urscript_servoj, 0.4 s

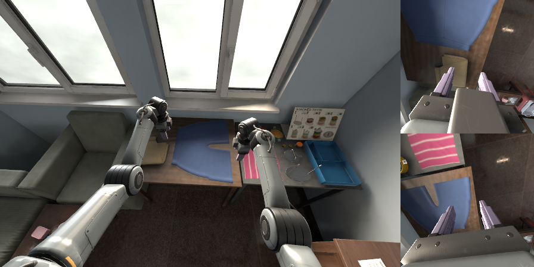R joints 55 -12 -6 37 -33 -94 -59, 661 -50 1175, 0 0 -100, -97 -26 0, 58. L joints 51 10 13 45 -29 -98 -63, 666 376 1174, 0 0 -100, -97 -26 0, 59. Torso joints 712. Base. Head 18 52. Camera 231 23 1839, 58 19 -79, 31 -95 0
servoj([0.9647, -0.2113, -0.0985, 0.6511, -0.5719, -1.6391, -1.0344]) # right
rq_move(99) # right
servoj([0.8888, 0.1785, 0.2295, 0.7898, -0.4987, -1.7081, -1.0939]) # left
rq_move(95) # left
set_torso([0.712])
set_base([0.000, 0.000, 0.0000])
set_head([0.3150, 0.9085])

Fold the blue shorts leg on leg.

servoj([0.9633, -0.2132, -0.0905, 0.6637, -0.5760, -1.6535, -1.0335]) # right
servoj([0.8893, 0.1757, 0.2350, 0.8018, -0.4982, -1.7215, -1.0963]) # left
set_torso([0.680])
set_head([0.3134, 0.9083])
